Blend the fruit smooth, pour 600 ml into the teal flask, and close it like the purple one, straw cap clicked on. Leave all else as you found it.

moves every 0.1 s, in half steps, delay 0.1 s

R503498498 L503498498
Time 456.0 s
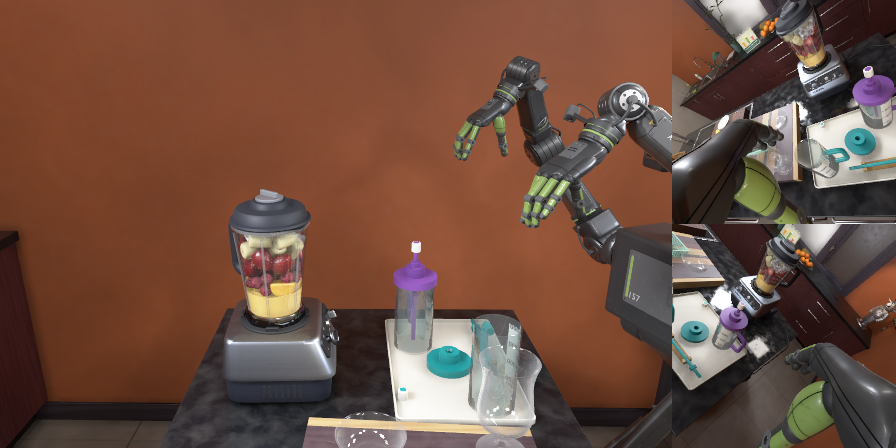C519 R595573589501600500405501469096t515488623i521606624m504606625r487607622l472604602e650579638 L601582488501600500595499531096t515512623i521394624m504394625r487393622l472396602e681580477

R503494498 L502494499
R503486498e500488500 L503486501e500488500
R503474501e499474503 L503474501e501474497
R503462501e499464503 L503462498e503462496
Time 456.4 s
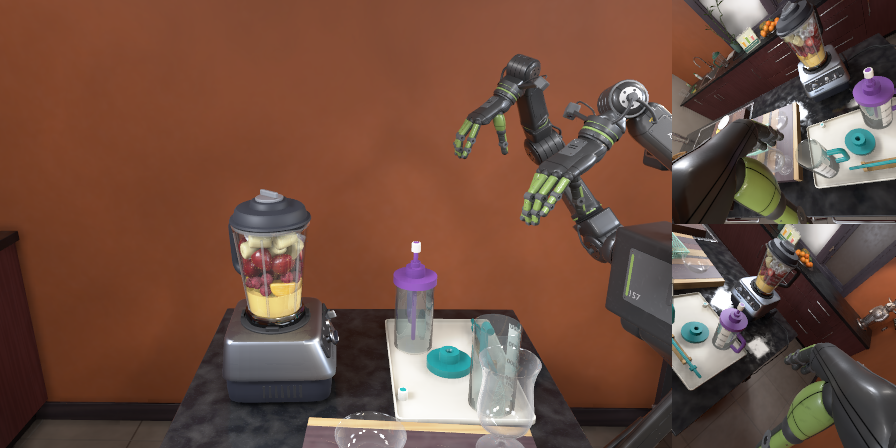C519 R595571589501600500405501469096t515488623i521606624m504606625r487607622l472604602e650578638 L601580488501600500595499531096t515512623i521394624m504394625r487393622l472396602e681579478

R504452500e501458497 L503454498e499458503
R503444498e499454489 L504444500e495456512
R503446498e492458490 L503446501e495456512
R502454499e496458497 L502454499e497458504
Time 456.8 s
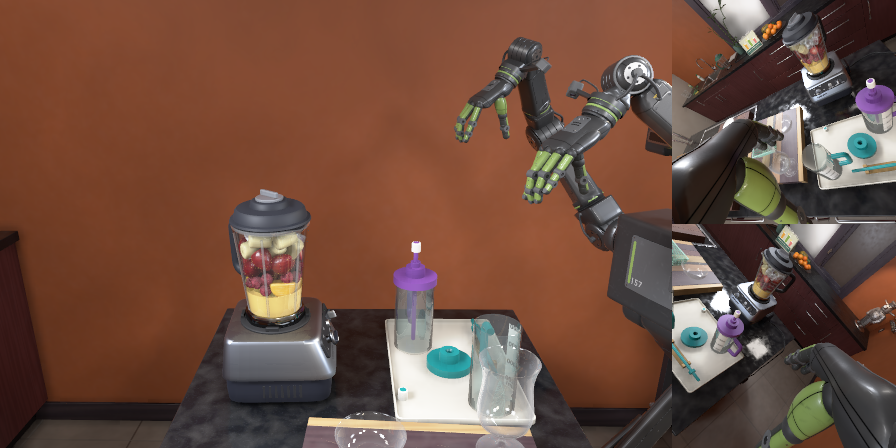C519 R595561589501600500405501469096t515488623i521606624m504606625r487607622l472604602e650569637 L601569488501600500595499531096t515512623i521394624m504394625r487393622l472396602e681570479

R502458499e504456503 L503458498e501458497
R504458500e504458503 L503458498e501458497
R504456500e500460500 L504456500e500458500
R504454500e497460499 L504456500e498458501
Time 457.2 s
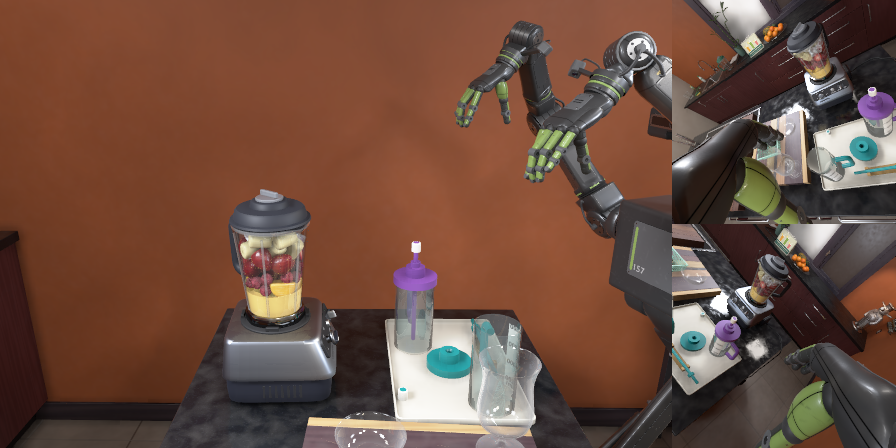C519 R595552589501600500405501469096t515488623i521606624m504606625r487607622l472604602e650559637 L601560487501600500595499531096t515512623i521394624m504394625r487393622l472396602e681561479

R502456499e497460499 L504456500e500460500
R502460499e503458501 L503458498e499460498
R503458498e497460499 L503458498e498460501
R503456498e496462497 L503458498e498460501
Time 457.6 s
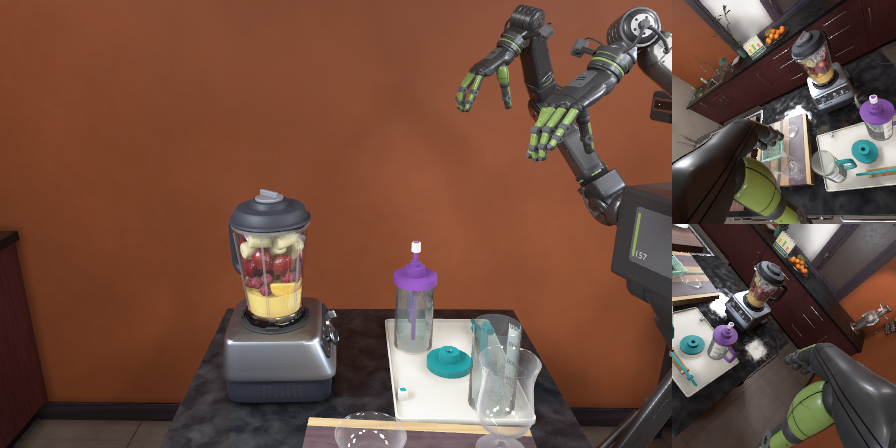C519 R594543589501600500405501469096t515488623i521606624m504606625r487607622l472604602e650550637 L601551488501600500595499531096t515512623i521394624m504394625r487393622l472396602e681552479

R503456498e497460499 L504458500e498460501
R504458500e505456502 L503458501e499460498
R504462500e505458504 L503462498e502460495
R504470500e500464512 L503470498e504464486
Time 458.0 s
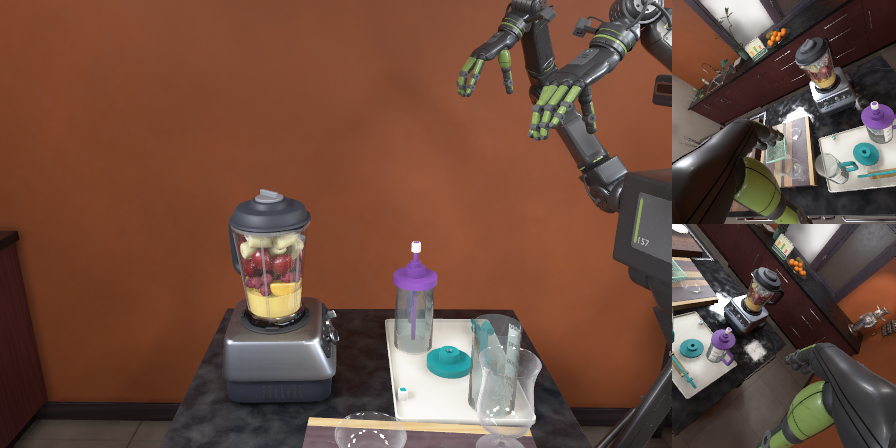C519 R594534589501600500405501469096t515488623i521606624m504606625r487607622l472604602e650541637 L601542488501600500595499531096t515512623i521394624m504394625r487393622l472396602e681543479

R504482500e498480508 L504482500e503478489
hold
hold
hold
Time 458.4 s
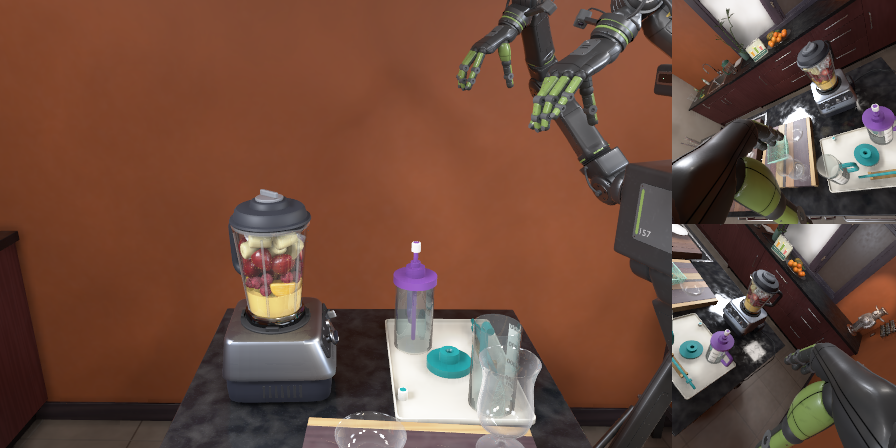C519 R594531589501600500405501469096t515488623i521606624m504606625r487607622l472604602e650536639 L601539487501600500595499531096t515512623i521394624m504394625r487393622l472396602e682537477

hold
R503496498
B500499501
B500495503
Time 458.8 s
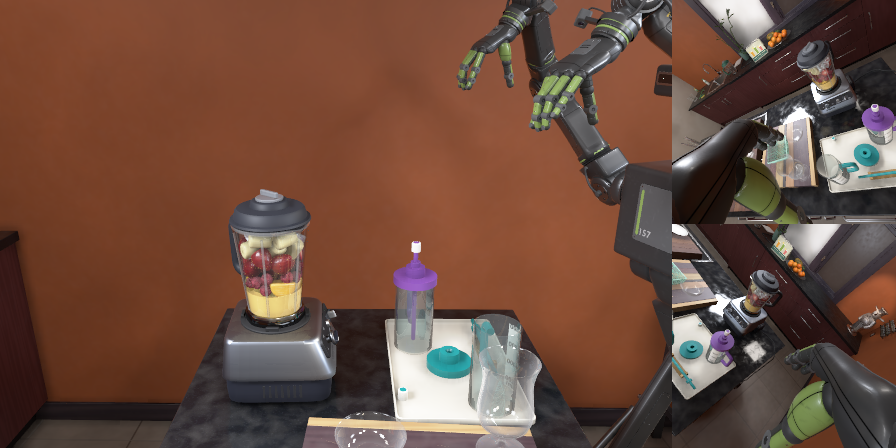C519 R595531589501600500405501469096t515488623i521606624m504606625r487607622l472604602e650536639 L601539488501600500595499531096t515512623i521394624m504394625r487393622l472396602e682537477

B500488507
B501481511
B501474515
B502468519
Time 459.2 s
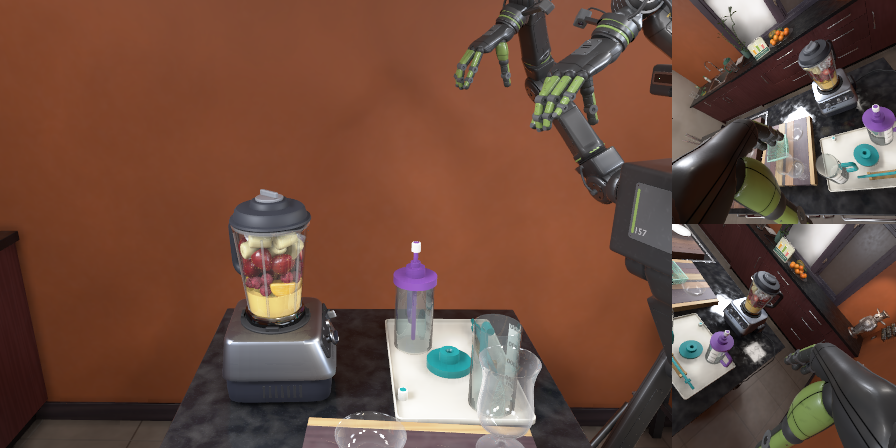C519 R592530590500600501406501467096t515488623i521606624m504606625r487607622l472604602e647536642 L601539489501600500594499533096t515512623i521394624m504394625r487393622l472396602e682537481

B502462522
B502457526
B502452528
B503449531
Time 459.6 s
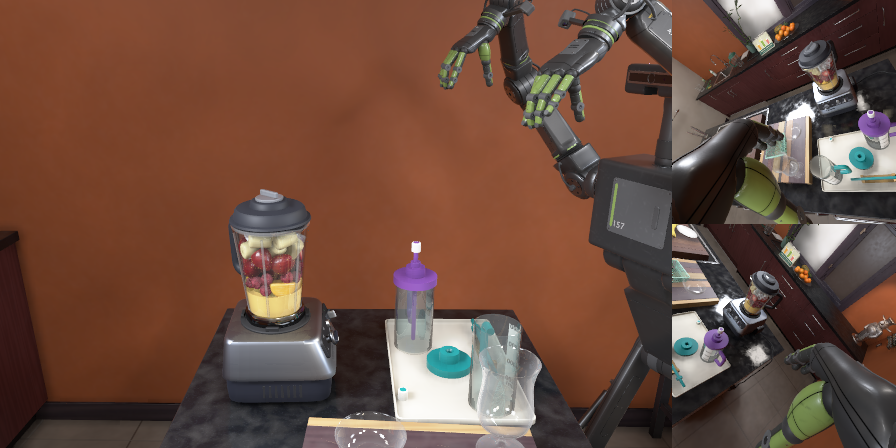C519 R584531598501600500408501460096t515488623i521606624m504606625r487607622l472604602e636536652 L600539498501600500592499540096t515512623i521394624m504394625r487393622l472396602e681537494

B504445533
B504442534
B504440535
B504439536
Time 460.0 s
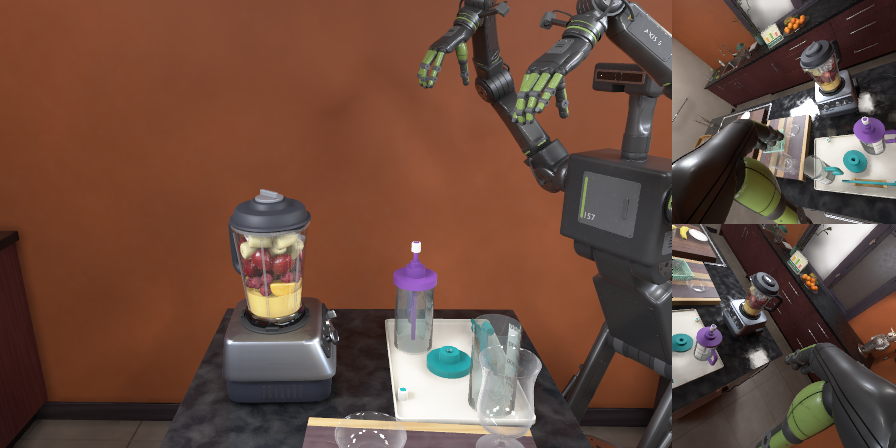C519 R571531607500600501413501451096t515488623i521606624m504606625r487607622l472604602e618536665 L597539509501600500587499549096t515512623i521394624m504394625r487393622l472396602e679538513

B503439537
B503439536
B504441535
B504443534
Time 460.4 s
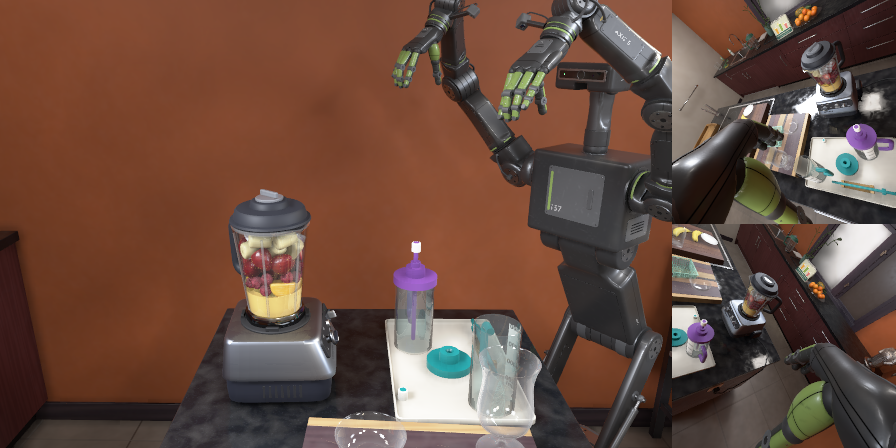C519 R556531616501600500419501442096t515488623i521606624m504606625r487607622l472604602e597536679 L593539522501600500581499558096t515512623i521394624m504394625r487393622l472396602e674537534

B503446533
B503449530
B503453528
B502458525
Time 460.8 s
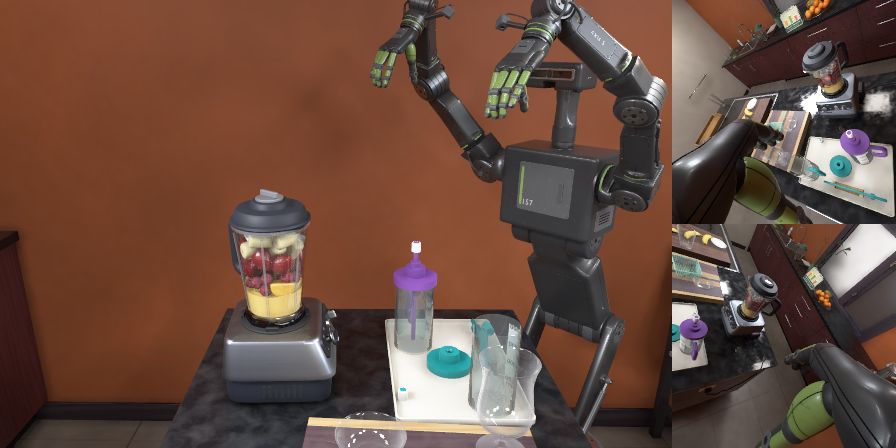C519 R543531622501600500425501434096t515488623i521606624m504606625r487607622l472604602e577536688 L588539531501600500575499566096t515512623i521394624m504394625r487393622l472396602e668538552

B501464522
B501470518
B501476514
L507498496 B501483510
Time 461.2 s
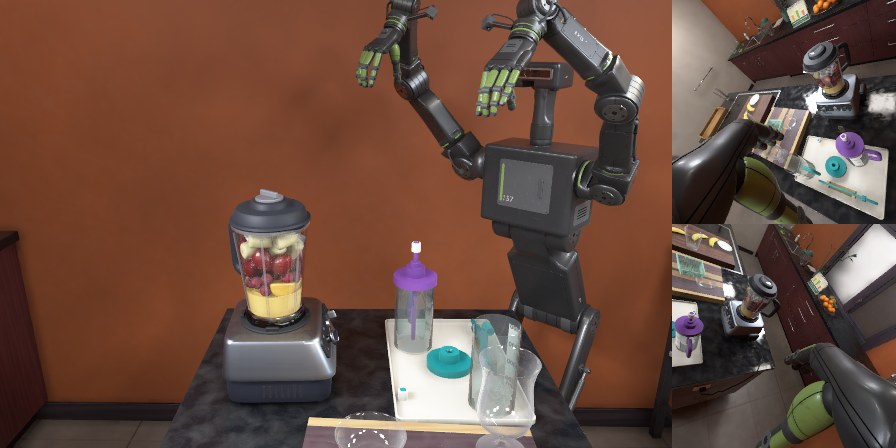C519 R534531625501600500429501430096t515488623i521606624m504606625r487607622l472604602e563536694 L585539538501600500571499571096t515512623i521394624m504394625r487393622l472396602e663537564

B501490506
B501495502
B502496501
B507492502
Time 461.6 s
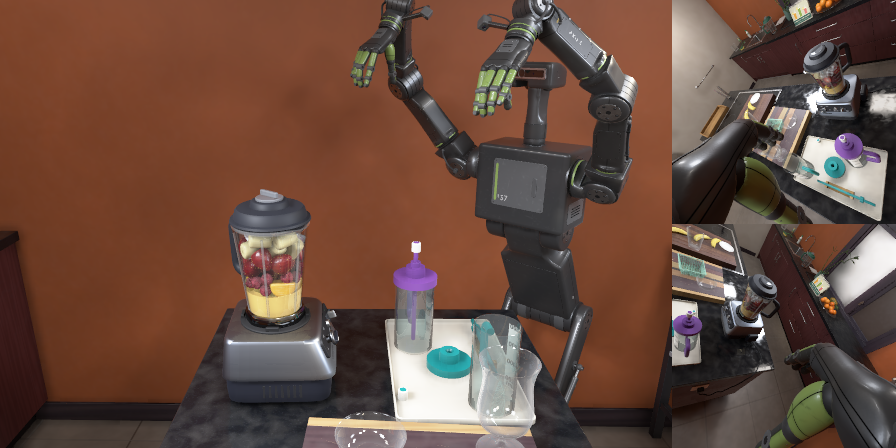C519 R531531625500600501430501428096t515488623i521606624m504606625r487607622l472604602e558536695 L584539539501600500570499572096t515512623i521394624m504394625r487393622l472396602e661538567

B512485504
B517478506
B522472507
B527467508
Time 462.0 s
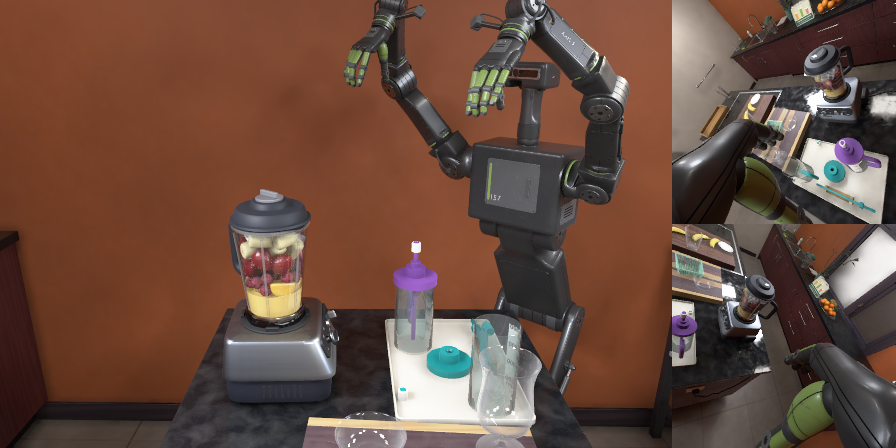C519 R524530624500600501431500427096t515488623i521606624m504606625r487607622l472604602e550536695 L578539538500600500569500573096t515512623i521394624m504394625r487393622l472396602e654538568

B531462509
B533458511
B536455512
B539452512
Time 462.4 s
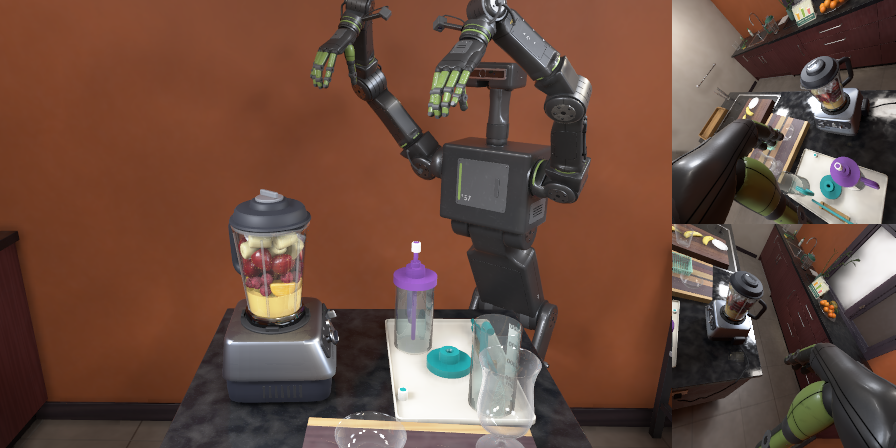C519 R502531622500600501433501425096t515488623i521606624m504606625r487607622l472604602e528536694 L558539538501600500566499575096t515512623i521394624m504394625r487393622l472396602e635538570

B542449513
B543447514
B544446514
B545445514
